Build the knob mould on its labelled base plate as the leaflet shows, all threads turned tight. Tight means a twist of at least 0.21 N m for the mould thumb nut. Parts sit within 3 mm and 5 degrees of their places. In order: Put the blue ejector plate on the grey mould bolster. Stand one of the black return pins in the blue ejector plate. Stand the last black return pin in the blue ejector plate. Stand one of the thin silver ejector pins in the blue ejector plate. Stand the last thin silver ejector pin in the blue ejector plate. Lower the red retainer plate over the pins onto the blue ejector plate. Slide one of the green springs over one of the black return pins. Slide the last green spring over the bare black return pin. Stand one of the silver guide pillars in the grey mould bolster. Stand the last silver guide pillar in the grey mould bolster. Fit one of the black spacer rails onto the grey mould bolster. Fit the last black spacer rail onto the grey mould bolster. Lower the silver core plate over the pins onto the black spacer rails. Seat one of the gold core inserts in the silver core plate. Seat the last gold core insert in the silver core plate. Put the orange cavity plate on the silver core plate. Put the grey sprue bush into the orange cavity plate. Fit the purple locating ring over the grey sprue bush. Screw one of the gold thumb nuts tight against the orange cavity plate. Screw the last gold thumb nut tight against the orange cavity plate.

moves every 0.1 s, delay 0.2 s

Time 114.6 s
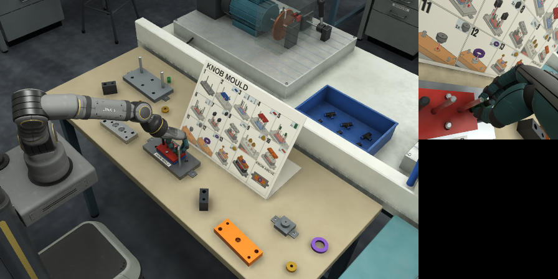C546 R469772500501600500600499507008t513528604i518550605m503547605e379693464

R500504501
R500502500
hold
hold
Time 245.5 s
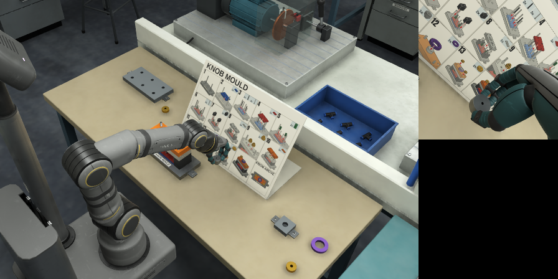C546 R497755480500600500572500570020t513523604i518557605m503553605e427685407

R451494539
R451495539
R452498539
R454500539
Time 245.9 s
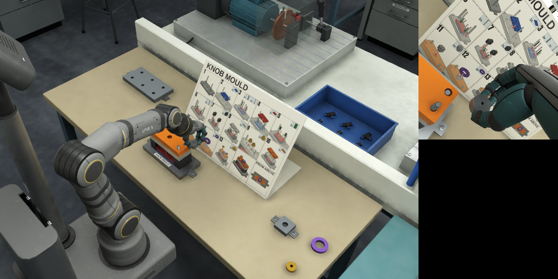C546 R479753494500600499572500570020t513523604i518557605m503553605e424685409

R461505532
R471509524
R484510513
R494509506
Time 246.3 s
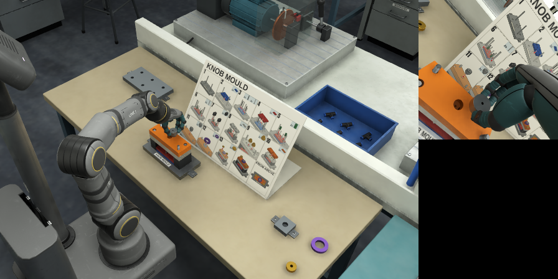C546 R464754506500600499572500569020t513523604i518557605m503553605e425684414

hold
hold
hold
hold
